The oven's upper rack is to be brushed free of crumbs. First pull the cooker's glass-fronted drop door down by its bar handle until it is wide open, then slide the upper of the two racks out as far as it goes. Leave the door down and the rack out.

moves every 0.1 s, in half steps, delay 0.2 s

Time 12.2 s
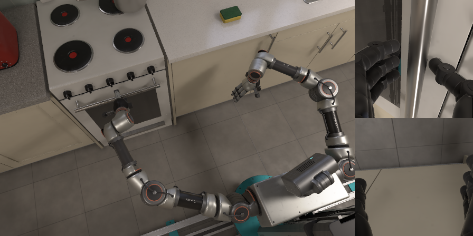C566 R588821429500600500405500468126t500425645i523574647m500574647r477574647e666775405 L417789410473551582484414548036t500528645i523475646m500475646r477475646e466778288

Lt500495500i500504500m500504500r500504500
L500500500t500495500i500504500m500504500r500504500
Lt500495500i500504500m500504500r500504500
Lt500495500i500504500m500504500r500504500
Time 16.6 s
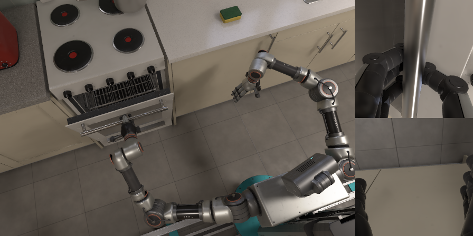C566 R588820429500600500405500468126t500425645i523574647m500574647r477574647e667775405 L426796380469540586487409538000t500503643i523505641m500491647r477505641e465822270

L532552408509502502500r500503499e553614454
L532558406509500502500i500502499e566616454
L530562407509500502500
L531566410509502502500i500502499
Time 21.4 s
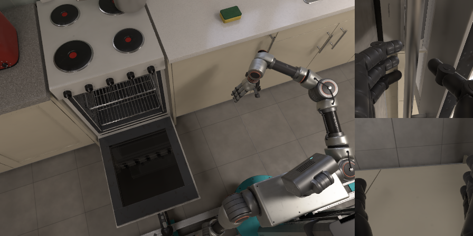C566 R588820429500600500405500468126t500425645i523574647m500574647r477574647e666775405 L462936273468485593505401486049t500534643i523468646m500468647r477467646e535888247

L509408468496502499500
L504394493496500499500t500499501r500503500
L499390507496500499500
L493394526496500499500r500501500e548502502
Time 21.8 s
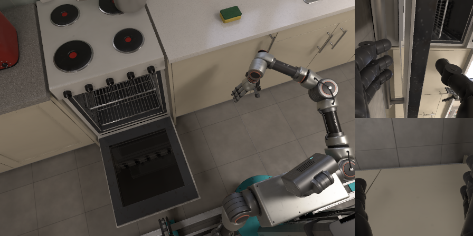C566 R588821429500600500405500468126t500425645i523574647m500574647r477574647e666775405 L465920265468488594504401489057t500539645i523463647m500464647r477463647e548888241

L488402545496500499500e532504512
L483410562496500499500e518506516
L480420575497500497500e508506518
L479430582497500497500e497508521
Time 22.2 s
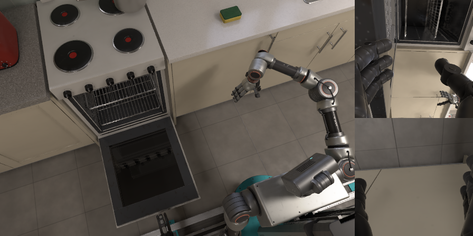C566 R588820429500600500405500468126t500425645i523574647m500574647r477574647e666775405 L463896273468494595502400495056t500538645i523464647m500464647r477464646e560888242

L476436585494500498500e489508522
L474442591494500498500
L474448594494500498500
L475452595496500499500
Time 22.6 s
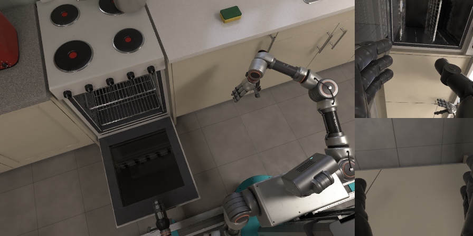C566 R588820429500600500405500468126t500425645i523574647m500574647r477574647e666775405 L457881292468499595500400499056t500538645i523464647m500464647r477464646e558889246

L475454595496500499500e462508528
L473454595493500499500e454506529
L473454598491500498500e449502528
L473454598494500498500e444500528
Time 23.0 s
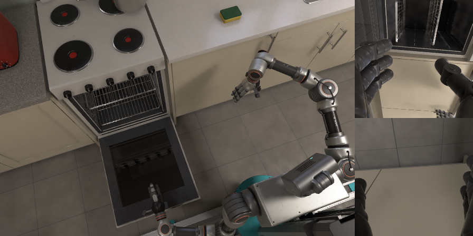C566 R588821429500600500405500468126t500425645i523574647m500574647r477574647e666775405 L452872310469503595499400503056t500538645i523464647m500464647r477464646e552891250

L474456597494500498500e440498530
L474456597491498498500e434496533
L474456597491498498500e430492537
L473454595494500498500e428486543
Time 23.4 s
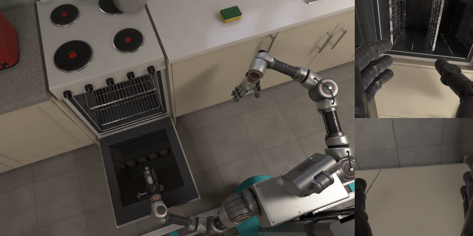C566 R588821429500600500405500468126t500425645i523574647m500574647r477574647e666775405 L445861334468510594497400509056t500538645i523464647m500464647r477464646e536890258

L473454595494500498500e427482548
L474456597493500499500e426478552
L473456598491500498500e427474556
L471456597491500498500e429468563
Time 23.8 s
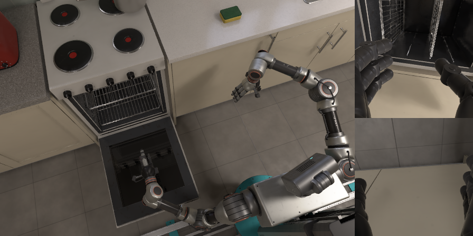C566 R588821429500600500405500468126t500425645i523574647m500574647r477574647e666775405 L439852356469515594495401514056t500538645i523464647m500464647r477464646e520887268

L473456595493500499500e435464566
L474456597494498498500e440460569
L474456597e447458573
L476460588497500500500e457458571
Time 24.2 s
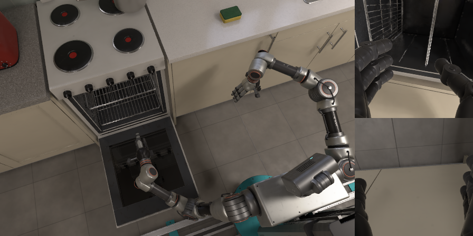C566 R588820429500600500405500468126t500425645i523574647m500574647r477574647e666775405 L434843374469519593494402518056t500538645i523464647m500464647r477464646e509881279

L478466577
L483472559
L488480545
L492488527
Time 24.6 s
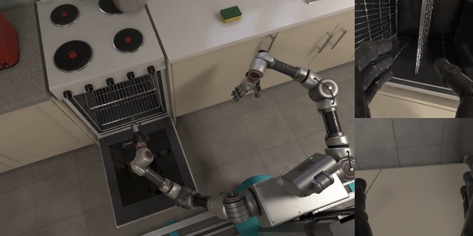C566 R588821429500600500405500468126t500425645i523574647m500574647r477574647e666775405 L429834394469521593494402520056t500538645i523464647m500464647r477464646e498871296

hold
L499500502
hold
hold
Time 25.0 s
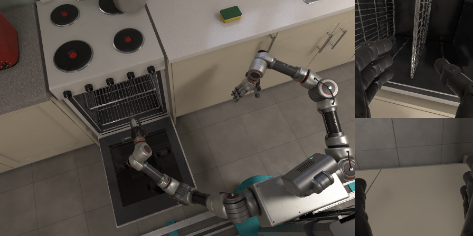C566 R588821429500600500405500468126t500425645i523574647m500574647r477574647e666775405 L427833397469521593494402520056t500538645i523464647m500464647r477464646e496869298

hold
L492506527t500496500i500504500m500504500r500503500
L482514554503500500500t500495500i500505500m500505500r500505500e503486542
L478518571504500501500t500495500i500505500m500505500r500505500e507480556
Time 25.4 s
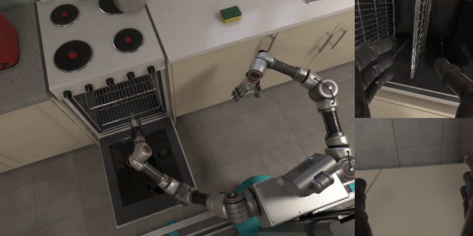C566 R588820429500600500405500468126t500425645i523574647m500574647r477574647e666775405 L427833398469521593494402520056t500538645i523464647m500464647r477464646e496869298

L474520581506498502500t500495500i500505500m500505500r500505500
L472520587506498502500t500495500i500506500m500506500r500505500
L472520587506498502500t500495500i500506500m500506500r500505500
L472518587t500494500i500506500m500506500r500505500
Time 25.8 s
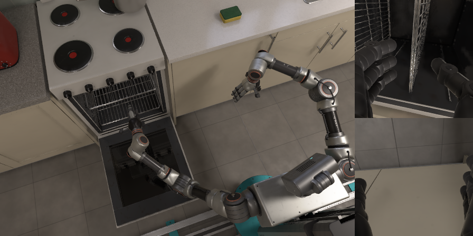C566 R588820429500600500405500468126t500425645i523574647m500574647r477574647e666775405 L422836414469517594495401516045t500532645i523470647m500470647r477470647e496864309

L472516584503498500500t500494500i500506500m500506500r500505500e496436571
L477512573t500494500i500506500m500506500r500505500e497436564
L481510558t500494500i500506500m500506500r500505500
L486506541t500494500i500506500m500506500r500505500
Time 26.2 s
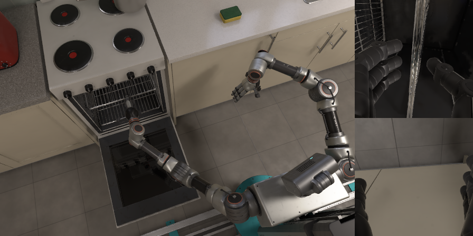C566 R588820429500600500405500468126t500425645i523574647m500574647r477574647e666775405 L415840433469514594495401513031t500526645i523477647m500477647r477476647e495852324

L493504526t500494500i500506500m500506500r500505500
L497504513t500494500i500506500m500506500r500505500
L499504504499500502500t500499500i500506500m500506500r500505500
Li500506499m500506499r500505500
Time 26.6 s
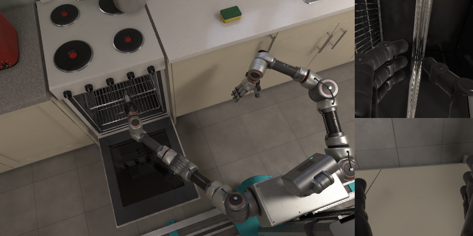C566 R588820429500600500405500468126t500425645i523574647m500574647r477574647e666775405 L413841441469514594495401513018t500520645i523484647m500484647r477482647e494841332

Li500506499m500506499r500505500
Li500506500m500506500r500505500
Lr500505500
Li500504500m500504500r500505500
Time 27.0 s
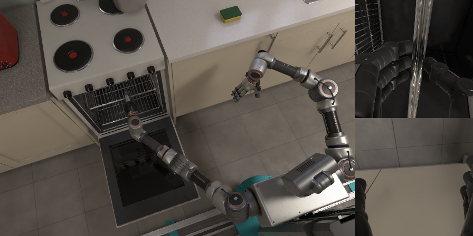C566 R588820429500600500405500468126t500425645i523574647m500574647r477574647e666775405 L413841441469514594496401513011t500521646i523492646m500492646r477488647e494840332

Lr500505500
Lt500498499i500501500m500501500r500502500
Lt500491497i500503499m500503499r500502499
Lt500481492i500508496m500508496r500506496
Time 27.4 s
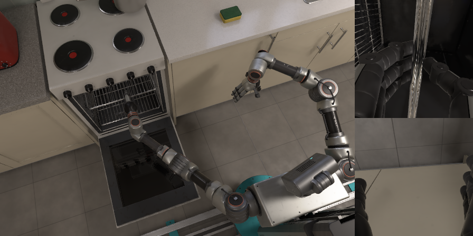C566 R588820429500600500405500468126t500425645i523574647m500574647r477574647e666775405 L413841441469514594496401513008t500521646i523495647m500496647r477493647e494840332

Lt500473487i500512494m500512494r500511494
Lt500472486i500512494m500512494r500511495
L501504493i500513493m500513493r500509496
L504504483
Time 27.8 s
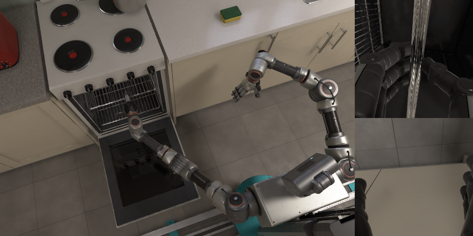C566 R588820429500600500405500468126t500425645i523574647m500574647r477574647e666775405 L413841441469514594496401513002t500518644i523497646m500497646r477497644e494840332

L510504464
L516504445
L523504425e516578439
L529504409e519582429
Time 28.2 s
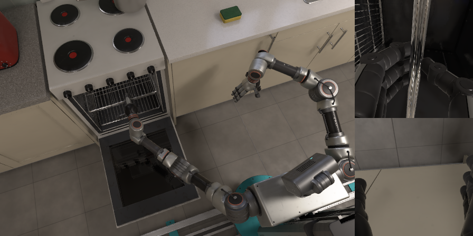C566 R588821429500600500405500468126t500425645i523574647m500574647r477574647e667775405 L415841436468514594496401513002t500517644i523497646m500497646r477497644e495846329

L533504401e517576419
L534504397e517566417
L534504397e518558418
L533504398e517550419
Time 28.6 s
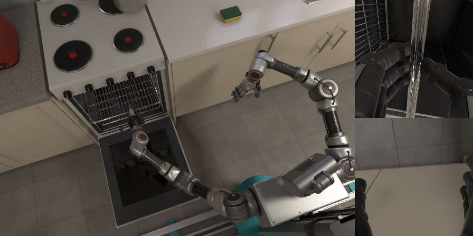C566 R588820429500600500405500468126t500425645i523574647m500574647r477574647e667775405 L422841413468514594496401513002t500517644i523497646m500497646r477497644e499866309

L532504406e517542425
L528504413e519534432
L525504426
L521504439
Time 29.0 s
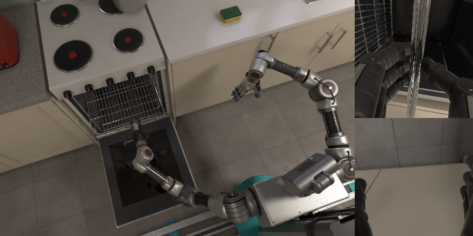C566 R588820429500600500405500468126t500425645i523574647m500574647r477574647e667775405 L428841394468514594496401513002t500517644i523497646m500497646r477497644e502874296

L517504453
L512504465
L508504475
L507504482
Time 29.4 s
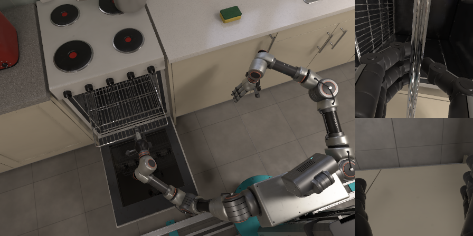C566 R588820429500600500405500468126t500425645i523574647m500574647r477574647e667775405 L433841381468514594496401513002t500517644i523497646m500497646r477497644e506879284

L506504487
L505504488
hold
hold
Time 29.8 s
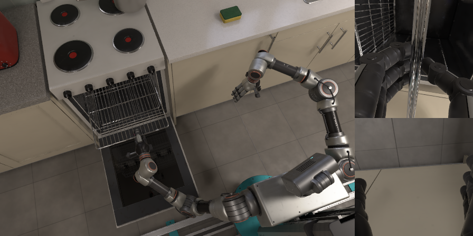C566 R588821429500600500405500468126t500425645i523574647m500574647r477574647e667775405 L433841379468514594496401513002t500518644i523497646m500498646r477497645e506879282

hold
L505504488t500486494i500507497m500507497r500504498
L506504487t500499500i500501500m500501500r500501500
L505502485t500501500i500499500m500499500r500499500
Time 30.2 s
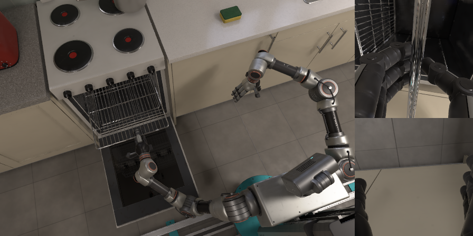C566 R588821429500600500405500468126t500425645i523574647m500574647r477574647e667775405 L433841379468514594496401513002t500518645i523497646m500498646r477497645e506879282

L503502487t500501500i500498500m500498500r500498500
L506502484t500501499i500497500m500497500r500497500e508506494
L508500478t500501499i500497500m500497500r500497500e511508491
L512498465t500507499i500487500m500487500r500486501
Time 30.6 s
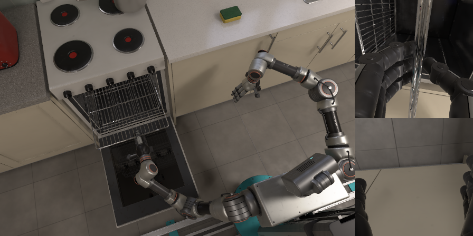C566 R588821429500600500405500468126t500425645i523574647m500574647r477574647e666775405 L434841376468514594496401513007t500521645i523496646m500496646r477496645e507880280

L516494448t500515499i500484500m500484500r500482501
L523488430t500518500i500478500m500478500r500477501
L527484420t500519500i500479501m500479501r500478501e519510448
L523480425t500518501i500477501m500477501r500479501e518506455
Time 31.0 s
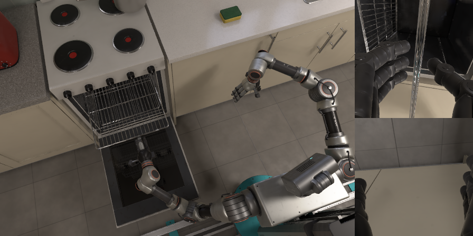C566 R588820429500600500405500468126t500425645i523574647m500574647r477574647e666775405 L438840367468514594496401513029t500530645i523483646m500483646r477481646e510882275

L520480438t500519500i500478500m500478500r500480500
L517482453t500518500i500479500m500479500r500481500
L510488467t500520500i500480500m500480500r500481500
L504494483t500520500i500481500m500481500r500483500
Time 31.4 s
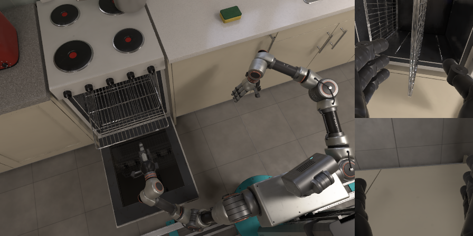C566 R588820429500600500405500468126t500425645i523574647m500574647r477574647e667775405 L443836350468514594496401513084t500554645i523453647m500453647r477453647e514883263

Li500486500m500486500r500486500
Li500489500m500489500r500488500
Lt500505499i500491499m500491499r500492500
Lr500494499
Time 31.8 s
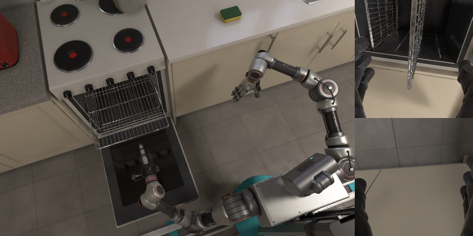C566 R588821429500600500405500468126t500425645i523574647m500574647r477574647e667775405 L444835348468514594496401514123t500573645i523432647m500432647r477432647e514883261

Lt500502500
Lr500498500
hold
hold
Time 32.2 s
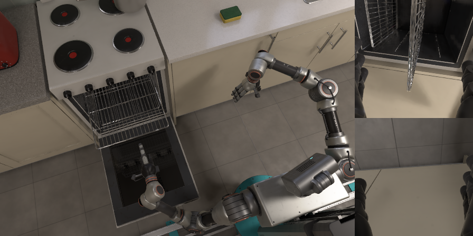C566 R588821429500600500405500468126t500425645i523574647m500574647r477574647e666775405 L444835348468514594496401513126t500576645i523427646m500427646r477426646e514883261

hold
hold
hold
hold
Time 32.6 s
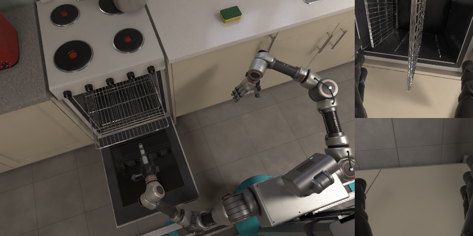C566 R588821429500600500405500468126t500425645i523574647m500574647r477574647e666775405 L444835348468514594496401513126t500576645i523427646m500427646r477426647e514883261

hold
hold
hold
hold
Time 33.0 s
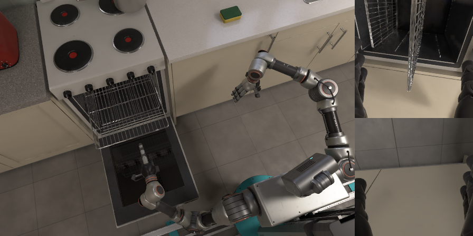C566 R588821429500600500405500468126t500425645i523574647m500574647r477574647e666775405 L444835348468514594496401513126t500576645i523427646m500427646r477426647e514883261

hold
hold
hold
hold
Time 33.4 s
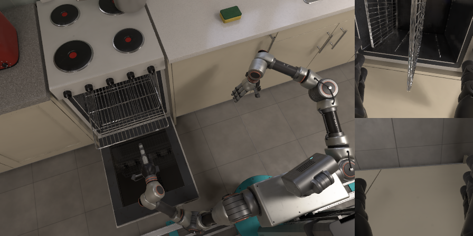C566 R588821429500600500405500468126t500425645i523574647m500574647r477574647e666775405 L444835348468514594496401513126t500576645i523427646m500427646r477426647e514883261

hold
hold
hold
hold
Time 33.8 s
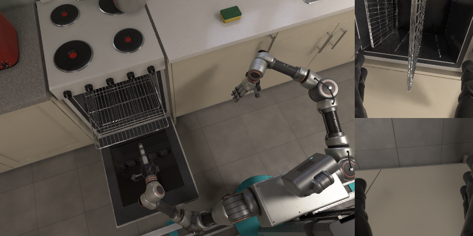C566 R588821429500600500405500468126t500425645i523574647m500574647r477574647e666775405 L444835348468514594496401513126t500576645i523427646m500427646r477426647e514883261

done
